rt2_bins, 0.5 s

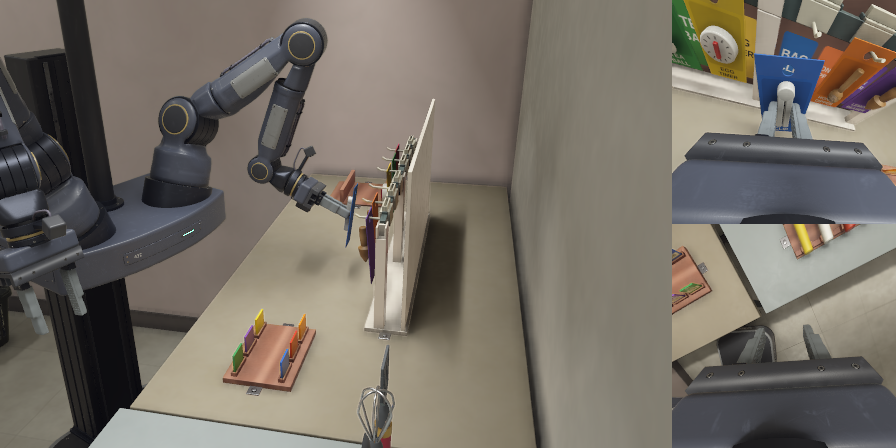R 366 -369 222, 25 0 -97, 1 -100 0, 54. L 404 356 152, 84 31 -44, 42 -89 19, 19. Base. Camera 1155 -795 717, -51 76 -40, 83 56 0

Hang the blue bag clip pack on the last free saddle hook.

0 128 128 128 128 128 128 130 148 127 147 172 116 118 219 128 128 128
